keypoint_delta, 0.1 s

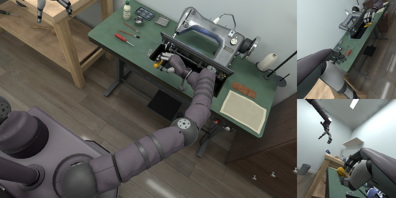R 156 764 641, -69 58 42, -38 -80 47, 16, tips 14 25 140, 21 56 141, 4 55 140, -13 52 136, -27 53 121. L -351 622 742, 0 100 0, -87 0 -49, 114, tips 15 25 137, 21 -109 140, 4 -110 141, -13 -110 136, -28 -109 119. Camera 1646, 12 87 48, 99 -14 0

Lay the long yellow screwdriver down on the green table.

R498498500495489507506513493t501532489i499484493m501487493r500499500l500500500 L500500500t500500501i500500500m500500500r500500500l500498499
